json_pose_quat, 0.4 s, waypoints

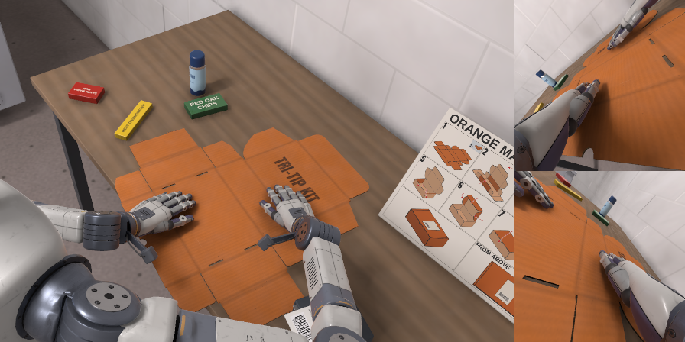R 593 -231 788, 16 17 -97, 66 71 23, 30, tips 55 104 74, 27 145 95, 4 153 102, -17 145 98, -40 121 88. L 417 -15 787, 24 -1 -97, -97 5 -24, 30, tips 56 -104 74, 26 -143 97, 4 -154 102, -18 -145 98, -39 -120 88. Base. Camera -109 -531 1798, 60 33 -73, 54 -84 7
{"right": {"position": [0.593, -0.231, 0.788], "rotation": [0.046, 0.364, 0.924, 0.109], "gripper": 0.030, "thumb": [0.055, 0.104, 0.074], "index": [0.027, 0.145, 0.095], "middle": [0.004, 0.153, 0.102], "ring": [-0.017, 0.145, 0.098], "little": [-0.040, 0.121, 0.088]}, "left": {"position": [0.417, -0.015, 0.787], "rotation": [0.082, -0.683, 0.721, -0.086], "gripper": 0.030, "thumb": [0.056, -0.104, 0.074], "index": [0.026, -0.143, 0.097], "middle": [0.004, -0.154, 0.102], "ring": [-0.018, -0.145, 0.098], "little": [-0.039, -0.120, 0.088]}, "base": [0.000, 0.000, 0.000]}

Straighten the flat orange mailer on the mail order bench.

{"right": {"position": [0.635, -0.218, 0.783], "rotation": [0.037, 0.338, 0.935, 0.097], "gripper": 0.027, "index": [0.027, 0.146, 0.095], "middle": [0.001, 0.147, 0.108], "ring": [-0.018, 0.145, 0.098], "little": [-0.040, 0.123, 0.085]}, "left": {"position": [0.437, -0.021, 0.782], "rotation": [0.074, -0.705, 0.702, -0.074], "gripper": 0.014, "middle": [0.008, -0.144, 0.111], "little": [-0.040, -0.123, 0.085]}}
